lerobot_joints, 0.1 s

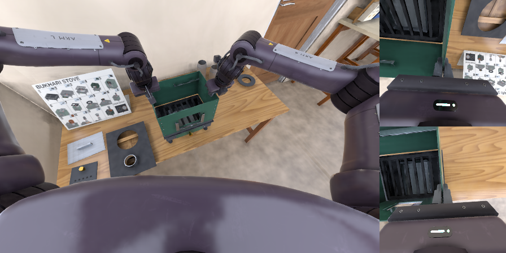R joints 90 33 -92 90 -70 -11 -60, 593 -90 285, 33 15 -93, 42 -91 0, 3. L joints 114 37 -124 101 -66 -7 -3, 565 225 283, 33 16 -93, -42 91 0, 3. Torso joints 721. Base. Camera 127 4 755, 50 2 -87, 4 -100 0
{"right_j1.pos": 90.2, "right_j2.pos": 33.0, "right_j3.pos": -91.8, "right_j4.pos": 90.4, "right_j5.pos": -69.7, "right_j6.pos": -11.4, "right_j7.pos": -59.5, "right_grip.pos": 3, "left_j1.pos": 114.2, "left_j2.pos": 37.1, "left_j3.pos": -124.4, "left_j4.pos": 101.4, "left_j5.pos": -66.1, "left_j6.pos": -6.9, "left_j7.pos": -3.3, "left_grip.pos": 3, "t1.pos": 721.0, "forward.pos": 0.0, "left.pos": 0.0, "turn_left.pos": 0.0}

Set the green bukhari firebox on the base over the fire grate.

{"right_j1.pos": 89.9, "right_j2.pos": 33.3, "right_j3.pos": -92.0, "right_j4.pos": 91.1, "right_j5.pos": -69.3, "right_j6.pos": -12.2, "right_j7.pos": -59.5, "right_grip.pos": 0, "left_j1.pos": 113.8, "left_j2.pos": 36.9, "left_j3.pos": -124.4, "left_j4.pos": 101.4, "left_j5.pos": -66.2, "left_j6.pos": -7.2, "left_j7.pos": -2.6, "left_grip.pos": 0, "t1.pos": 721.5, "forward.pos": 0.1, "left.pos": -0.2, "turn_left.pos": 0.0}
